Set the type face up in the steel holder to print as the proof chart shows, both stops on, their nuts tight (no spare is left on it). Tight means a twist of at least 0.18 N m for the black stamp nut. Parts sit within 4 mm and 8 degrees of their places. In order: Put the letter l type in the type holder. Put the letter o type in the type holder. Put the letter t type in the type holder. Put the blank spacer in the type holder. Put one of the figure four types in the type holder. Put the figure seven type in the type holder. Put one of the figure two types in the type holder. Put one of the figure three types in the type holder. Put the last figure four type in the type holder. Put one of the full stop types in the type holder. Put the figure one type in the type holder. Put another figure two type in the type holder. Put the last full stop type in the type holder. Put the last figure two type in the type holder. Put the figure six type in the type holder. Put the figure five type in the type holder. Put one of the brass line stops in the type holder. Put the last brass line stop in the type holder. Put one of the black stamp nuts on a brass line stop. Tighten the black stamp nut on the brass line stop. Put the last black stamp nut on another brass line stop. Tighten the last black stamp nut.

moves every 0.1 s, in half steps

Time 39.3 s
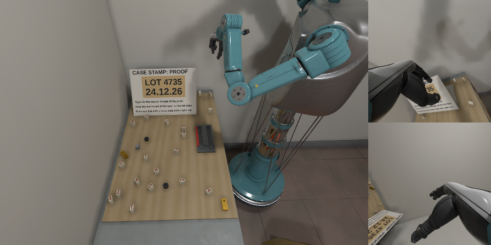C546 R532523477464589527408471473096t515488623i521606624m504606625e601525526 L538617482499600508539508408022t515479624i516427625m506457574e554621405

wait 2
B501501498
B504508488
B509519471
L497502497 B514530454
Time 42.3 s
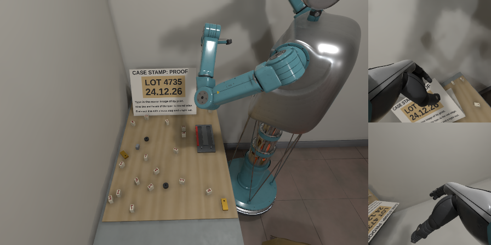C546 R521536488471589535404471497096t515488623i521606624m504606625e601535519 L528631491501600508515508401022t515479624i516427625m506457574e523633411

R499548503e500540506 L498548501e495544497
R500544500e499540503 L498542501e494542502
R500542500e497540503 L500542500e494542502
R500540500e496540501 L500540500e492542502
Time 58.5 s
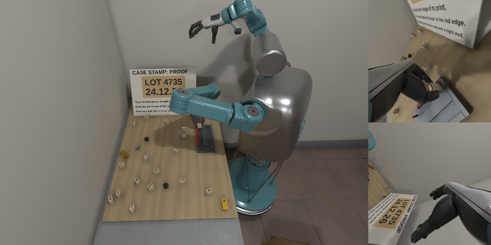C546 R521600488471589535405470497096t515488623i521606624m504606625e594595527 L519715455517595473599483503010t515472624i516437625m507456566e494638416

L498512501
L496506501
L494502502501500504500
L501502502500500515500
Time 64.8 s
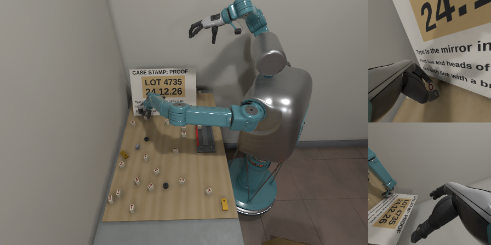C546 R521600488471589535405470497096t515488623i521606624m504606625e594595527 L434721480500600500586500449010t515471624i515436625m507456573e492650408

Lt500493499i501506499m500500497
L500494500t500493499m500500497
L500484500
L500466500m500500497e501478496
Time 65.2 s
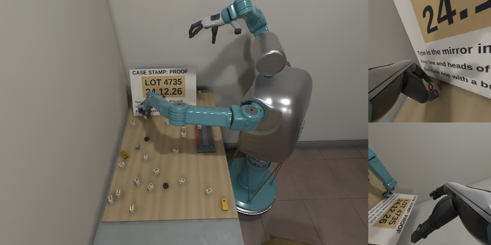C546 R521600488471589535405470497096t515488623i521606624m504606625e594595527 L434719480500600500586500449010t515470625i516436626m507456570e492649408

L502448499500502500500e501468491
L517434494500516500500m500500497e500466473
L544428486497538499500e503462444
L568440476497558497500
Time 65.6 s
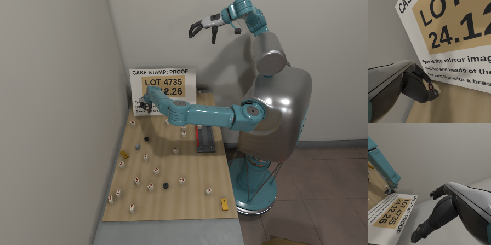C546 R521600488471589535405470497096t515488623i521606624m504606625e594595527 L440706478500600499575499434009t515470625i516435626m507456566e492642402

L588464472496574495500
L599484468494586496500
L605496466494590496500
L608500465492592496500
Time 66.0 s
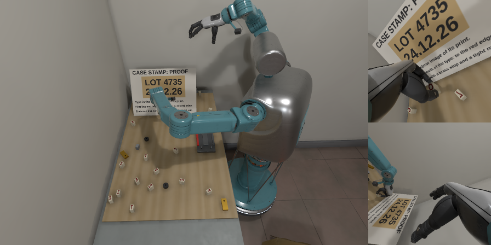C546 R521600488471589535405470497096t515488623i521606624m504606625e594595527 L461702471500600495525495403009t515470625i516435626m507456566e494643386

L610500464492594496500e507514464
L610500464493596498500e505508477
L610500464493596498500e504504486
L612502462494596500500
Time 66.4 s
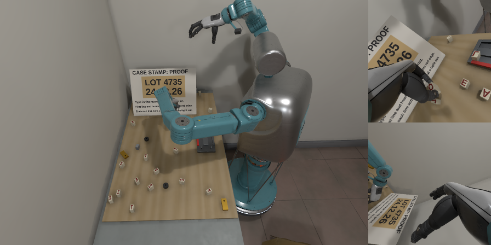C546 R521600488471589535405470497096t515488623i521606624m504606625e594595527 L484702463495599491458490410009t515470625i516435626m507456566e495645380

L614502461494596500500
L612502462492596502500
L612502462493596504500e496496514
L608504463495590504500e495492518
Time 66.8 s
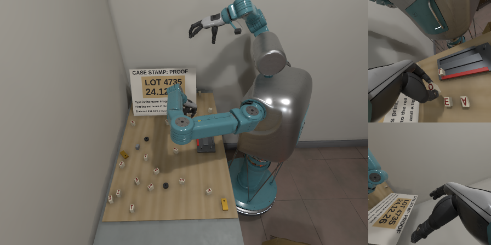C546 R521600488471589535405470497096t515488623i521606624m504606625e594595527 L506702455485599494411484457009t515470625i516435626m507456566e495646380

L596506467496580501500e494494521
L574516474496564501500
L549528482498544501500
L528532489500524500500
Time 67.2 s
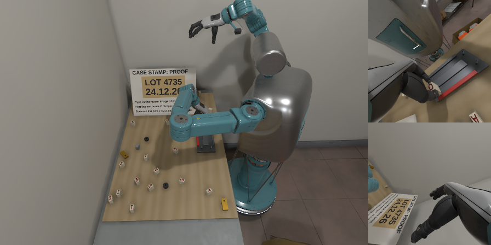C546 R521600488471589535405470497096t515488623i521606624m504606625e594595527 L520706450482598499402482496009t515470625i516435626m507456566e494646384

L513524496500510500500
L504514499
hold
hold
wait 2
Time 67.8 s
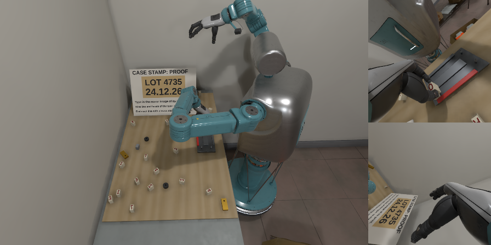C546 R521600488471589535405470497096t515488623i521606624m504606625e594595527 L521709450482598500402482498009t515470625i516435626m507456566e493647385

hold
L500510500499500498500
L498522501501498496500t501494498
L498530501
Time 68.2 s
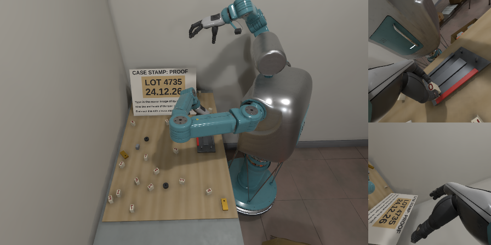C546 R521600488471589535405470497096t515488623i521606624m504606625e594595527 L521712450484599500401484498009t515470624i516435626m507456566e493649385

L499530503
L501522502
L503514501
L504506501
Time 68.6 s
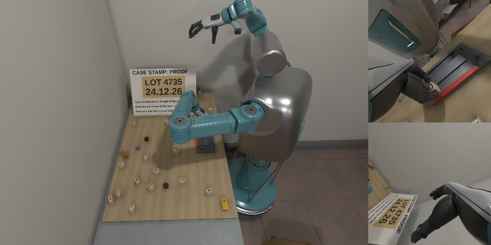C546 R521600488471589535405470497096t515488623i521606624m504606625e594595527 L521716450484599500401484497009t515470624i516435626m507456566e493651386

L505502503499500498500
L499502503500500487500
L492502502501500477500
L489504504501500477500
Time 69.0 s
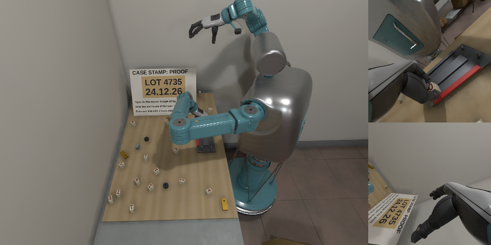C546 R521600488471589535405470497096t515488623i521606624m504606625e594595527 L521717451495600500400495497010t515470624i516436626m507456566e493653386

L491506505500500481500
L495506504
L498506501t501496500i500505499
L500504500t500499500i500502500
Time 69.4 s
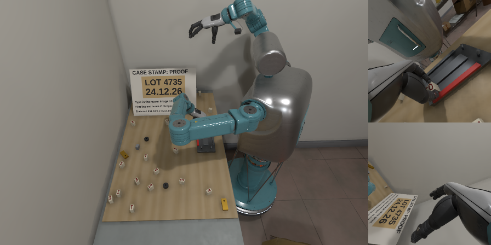C546 R521600488471589535405470497096t515488623i521606624m504606625e594595527 L520718451501600500400501497010t515471625i515436626m507456566e493655386

L500502500t500501500i500499500
Li500499500
Lt500502500i500498500
Lt500502500i500497500
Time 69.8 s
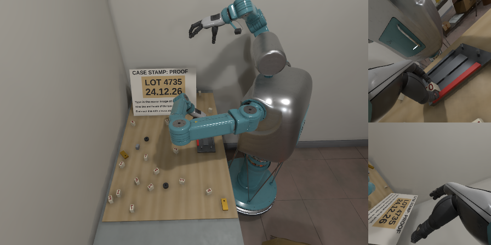C546 R521600488471589535405470497096t515488623i521606624m504606625e594595527 L520718451501600500400501497013t515473625i515433626m507456566e493655386

Lt500505500i500494500m500500501
Lt500505500m500500502
Lm500500506
Li500499499
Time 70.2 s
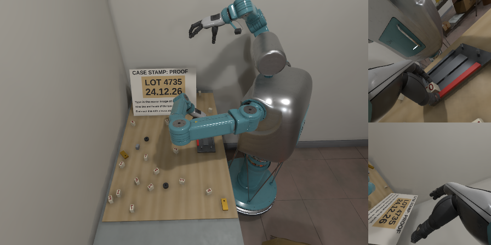C546 R521600488471589535405470497096t515488623i521606624m504606625e594595527 L520718451501600500400501497020t515477625i515428626m507456570e493655386

Lm499500505
hold
hold
Lm500500501
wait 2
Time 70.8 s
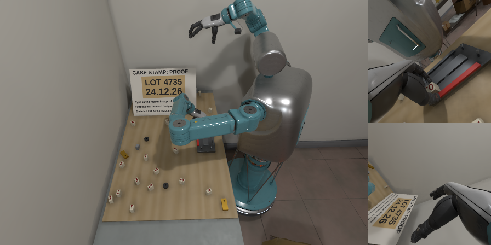C546 R521600488471589535405470497096t515488623i521606624m504606625e594595527 L520718451501600500400501497021t515478625i515428625m506456574e493655386

L500490500e500488500
L500476500
L496456499500496500500
L484442495500488500500
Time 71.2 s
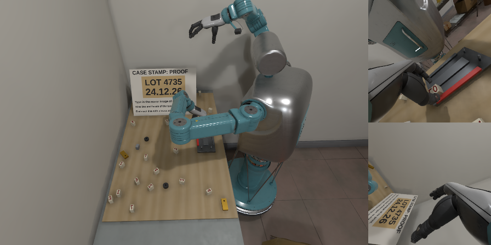C546 R521600488471589535405470497096t515488623i521606624m504606625e594595527 L519711451501600500400501495021t515478625i515428625m506456574e493652386

L456438487500464500500
L425446476500438500500
L400456469500416500500e532486416
L388464467501406502500e537488419
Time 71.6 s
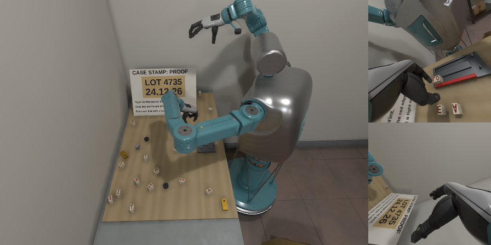C546 R521600488471589535405470497096t515488623i521606624m504606625e594595527 L502701446501600500414501449021t515478625i515428625m506456574e498649372

L384466466499402503500e537496427
L383468464499402503500e535498440
L385470463499402503500e530498455
L392472465499402503500e528496462
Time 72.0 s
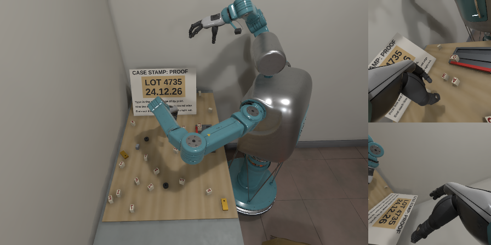C546 R521600488471589535405470497096t515488623i521606624m504606625e594595527 L478694439500600499468499405021t515478625i515428625m506456574e505648359

L404480464499402503500
L415486464498402501500
L430492464498404501500
L441498467499406503500
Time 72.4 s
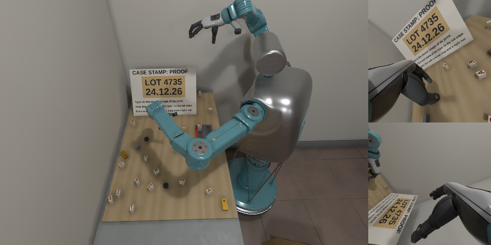C546 R521600488471589535405470497096t515488623i521606624m504606625e594595527 L461691431501600498538498407021t515478625i515428625m506456574e510648352

L454504467499410503500
L464508467499412503500
L472514467498412501500
L476518466498412501500
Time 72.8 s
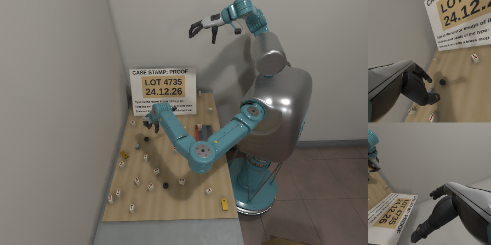C546 R521600488471589535405470497096t515488623i521606624m504606625e594595527 L454693424502600499586497449021t515478625i515428625m506456574e512649350

L480520464498410501500
L482522464499406503500e481492519
L484522463499402503500e476490529
L484522463499402503500e469490540
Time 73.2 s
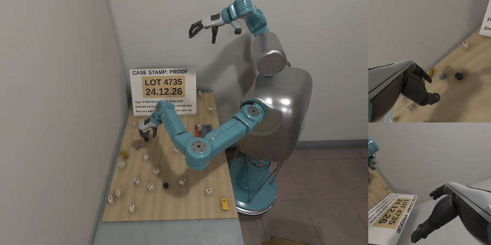C546 R521600488471589535405470497096t515488623i521606624m504606625e594595527 L450697416502600501599498516021t515478625i515428625m506456574e509649353

L486524463498402501500e465490547
L483524461498402501500
L483526461496400499500
L484526463496402499500
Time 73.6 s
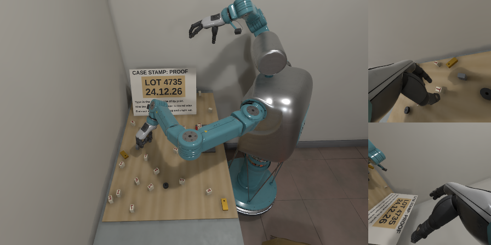C546 R521600488471589535405470497096t515488623i521606624m504606625e594595527 L446702407501600501564499577021t515478625i515428625m506456574e502647363

L488532468497412499500e470504556
L491538471498424501500e474506550
L493544479498446501500
L496546487498468501500
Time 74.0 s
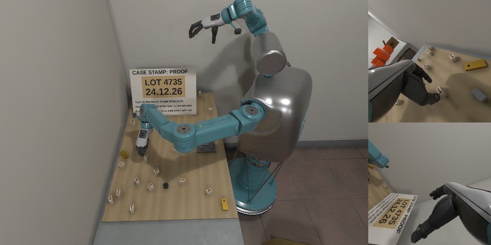C546 R521600488471589535405470497096t515488623i521606624m504606625e594595527 L444711402501600501521499598021t515478625i515428625m506456574e497649373

L498536494498486501500
L499520498
L500508500500500500500
hold
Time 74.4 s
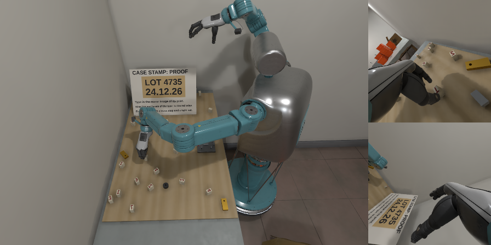C546 R521600488471589535405470497096t515488623i521606624m504606625e594595527 L444715401500600500517500599021t515478625i515428625m506456574e496651375

hold
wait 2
L500510500500492500500
L500520500500486500500
L500526500
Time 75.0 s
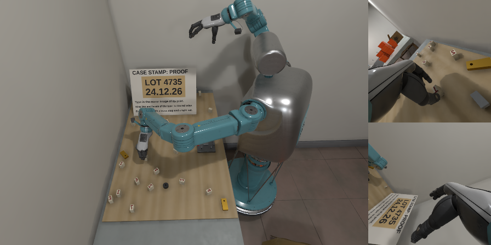C546 R521600488471589535405470497096t515488623i521606624m504606625e594595527 L444717401500600500512500599021t515478625i515428625m506456574e496652376

L500524500t500497500i500502500
L500518500t500494500i500504500
L500512500
L500508500t500495500i500504500
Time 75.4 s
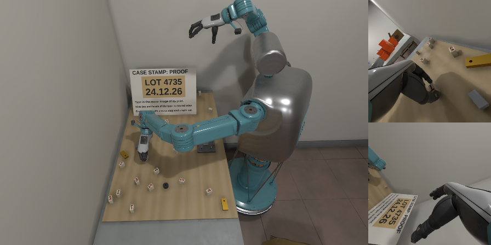C546 R521600488471589535405470497096t515488623i521606624m504606625e594595527 L444721401501600500511500599014t515473625i516431625m506456574e496654377

Lt500495500i500504500
Li500504500
Lt500496500i500504500
Lt500497499i500503499
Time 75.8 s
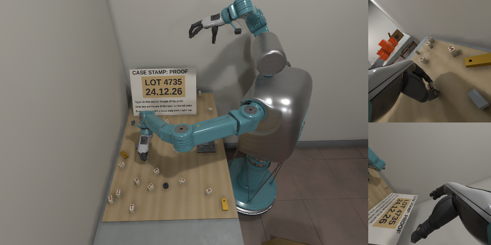C546 R521600488471589535405470497096t515488623i521606624m504606625e594595527 L444721401500600500511500599010t515470625i516433626m506456574e496654377

Lt500495498i500505498m500500497
hold
L500494500t500494498i500506499m500500497
L500484500m500500497
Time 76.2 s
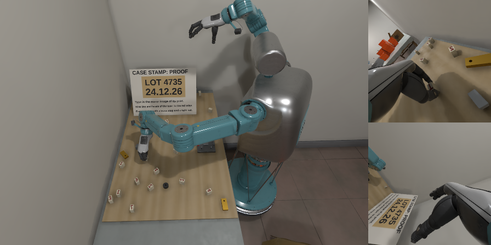C546 R521600488471589535405470497096t515488623i521606624m504606625e594595527 L444720401500600500511500599009t515469624i515434625m506456571e496654377

L500466500m500500497
L502446499500502500500
L510424505500516500500m500500497
L523406512500536500500e520462458
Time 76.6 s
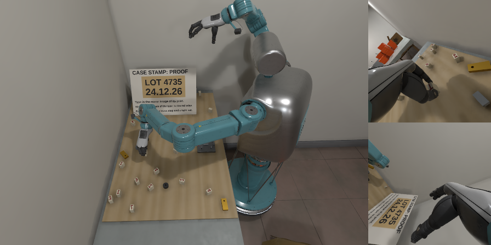C546 R521600488471589535405470497096t515488623i521606624m504606625e594595527 L445707402500600500519500598009t515469624i515434625m506456567e497650374

L536398520502560499500
L547402527504580499500
L555412533503594497500
L557420534501600497500
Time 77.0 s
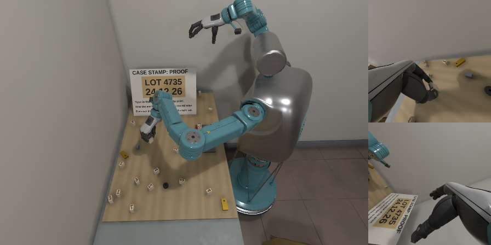C546 R521600488471589535405470497096t515488623i521606624m504606625e594595527 L455687408501600502571498570009t515469624i515434625m506456566e504645361

L557424534501600496500
L558426536503600495500
L558426536502600493500
L558428536500600494500
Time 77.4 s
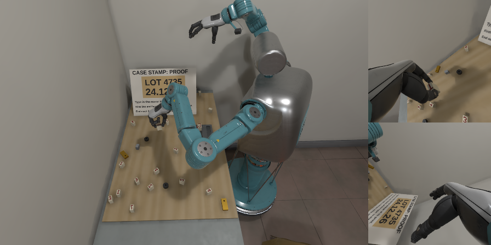C546 R521600488471589535405470497096t515488623i521606624m504606625e594595527 L468672415505600499600495505009t515469624i515434625m506456566e512645351

L558436536500600494500
L556446537500600494500
L556462537500600494500
L556480537498602494500
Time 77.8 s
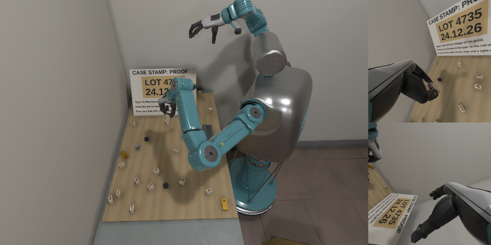C546 R521600488471589535405470497096t515488623i521606624m504606625e594595527 L480662422505600494578492438009t515469624i515434625m506456566e515645348

L558498538498602494500
L558516538498600494500
Re499500498 L558534538499600496500e494496506
L558552538497600497500
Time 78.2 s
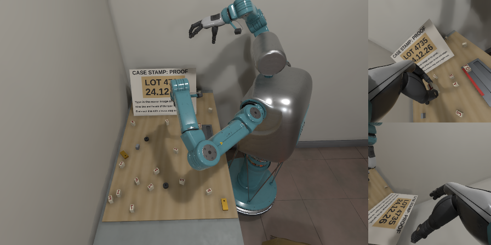C546 R521600488471589535405470497096t515488623i521606624m504606625e594595527 L492666429499599489516489402009t515469624i515434625m506456566e514645349

L558562536497600497500
L560574535494600496500
L560576535497600497500
L560576535497600499500e458494553
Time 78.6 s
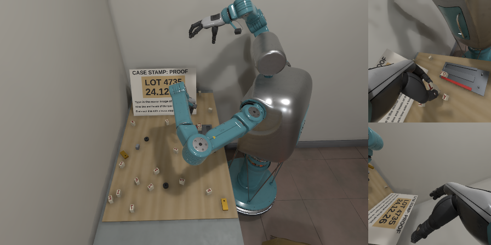C546 R521600488471589535405470497096t515488623i521606624m504606625e594595527 L505682437492599488447486417009t515469624i515434625m506456566e508645355

L559576533498600501500e457494562
L559576533497600503500e453496576
L556574530499594503500
L548570526499584503500
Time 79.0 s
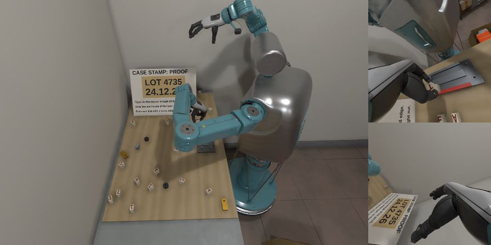C546 R521600488471589535405470497096t515488623i521606624m504606625e594595527 L516697444484599495406483471009t515469624i515434625m506456566e499644370

L538564519501566502500
L523558514501542502500
L511544507500520500500
L505526503500508500500
